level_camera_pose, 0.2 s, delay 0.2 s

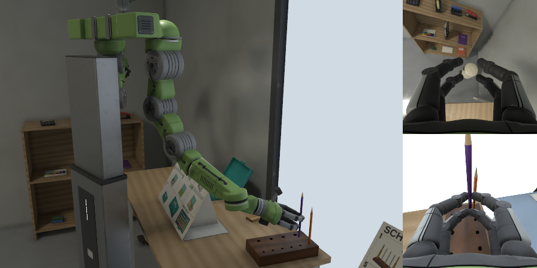R 341 599 1148, 90 41 18, 20 -1 -98, 2, tips 18 -8 146, 18 10 146, -18 4 146, -18 -7 146. L -481 167 2154, -11 67 73, 90 -25 36, 25, tips 18 21 147, 18 -20 147, -18 -20 147, -18 20 147. Base. Camera 1489, 0 24 97, 100 0 0
R585650537590541518520499402002t500500500i500500500m500500500r500500500 L380542788489567573590475536025t500500500i500500500m500500500r500500500 B500500500

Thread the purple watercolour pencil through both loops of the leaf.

R582645562576557532541496409000t500509496i500486494m500487494r500513494 L380542789489567573590475536025
